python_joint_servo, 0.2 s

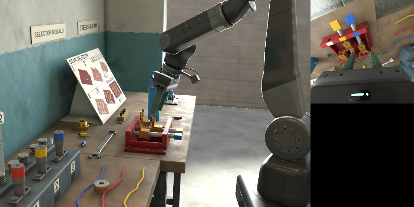R joints 29 19 99 13 47 -18, 435 -236 147, 33 1 -94, 31 94 12, 44. Torso joints 398. Base. Camera 389 910 477, 4 -96 -27, -100 -5 3
arm.servo_j([0.504, 0.324, 1.726, 0.236, 0.814, -0.308])
arm.gripper.move(0.044)
torso.move(0.398)
base.move(0.000, 0.000, 0.000)

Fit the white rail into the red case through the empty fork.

arm.servo_j([0.398, 0.410, 1.592, 0.192, 0.913, -0.018])
